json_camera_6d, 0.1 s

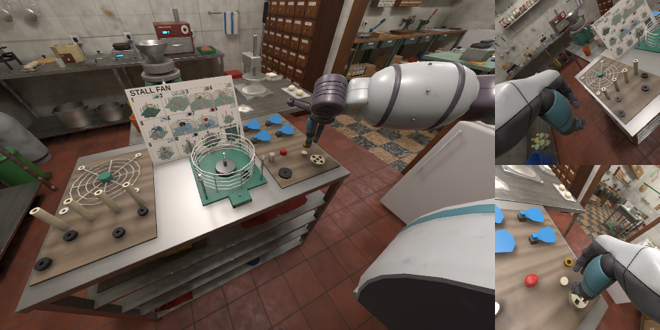R 256 -99 670, 0 71 70, 53 -59 60, 26, tips 22 36 152, 30 80 154, 6 84 154. L -620 104 197, 0 70 71, 19 70 -69, 12, tips 22 -35 152, 23 -79 154, 8 -54 92. Base. Head -33 45. Camera 496, 0 -71 -70
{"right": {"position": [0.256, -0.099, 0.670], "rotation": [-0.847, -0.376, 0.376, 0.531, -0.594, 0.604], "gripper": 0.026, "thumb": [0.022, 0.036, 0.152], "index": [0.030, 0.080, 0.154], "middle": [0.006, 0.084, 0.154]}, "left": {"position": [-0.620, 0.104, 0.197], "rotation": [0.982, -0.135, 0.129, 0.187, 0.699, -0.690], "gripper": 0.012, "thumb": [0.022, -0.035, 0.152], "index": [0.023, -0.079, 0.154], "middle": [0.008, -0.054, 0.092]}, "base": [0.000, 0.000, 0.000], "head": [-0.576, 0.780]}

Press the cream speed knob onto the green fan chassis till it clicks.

{"right": {"position": [0.259, -0.091, 0.678], "rotation": [-0.823, -0.402, 0.402, 0.568, -0.577, 0.587], "gripper": 0.034, "thumb": [0.022, 0.031, 0.153], "index": [0.030, 0.085, 0.154], "middle": [0.006, 0.086, 0.154]}, "left": {"position": [-0.620, 0.104, 0.197], "rotation": [0.982, -0.135, 0.129, 0.187, 0.699, -0.690], "gripper": 0.018, "thumb": [0.022, -0.031, 0.153], "index": [0.023, -0.085, 0.155], "middle": [0.009, -0.054, 0.093]}, "base": [0.000, 0.000, 0.000], "head": [-0.575, 0.780]}
